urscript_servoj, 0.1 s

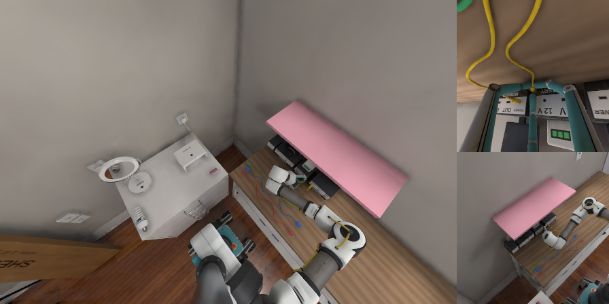R joints 94 12 -116 103 48 -96 70, 673 -36 773, 56 -41 -72, 78 56 28, 15, tips 0 -8 199, 7 5 199, -21 12 200. Torso joints 254. Base. Camera 129 45 1758, 30 36 -88, 76 -65 0
servoj([1.6477, 0.2085, -2.0295, 1.7910, 0.8365, -1.6680, 1.2165])
rq_move(234)
set_thumb([0.000, -0.008, 0.199])
set_index([0.007, 0.005, 0.199])
set_middle([-0.021, 0.012, 0.200])
set_torso([0.254])
set_base([0.000, 0.000, 0.0000])

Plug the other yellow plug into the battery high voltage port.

servoj([1.6658, 0.2364, -2.0335, 1.8457, 0.8158, -1.6553, 1.1938])
rq_move(255)
set_thumb([0.000, -0.003, 0.198])
set_index([0.002, -0.002, 0.196])
set_middle([-0.021, 0.012, 0.199])
set_base([0.000, 0.000, -0.0001])
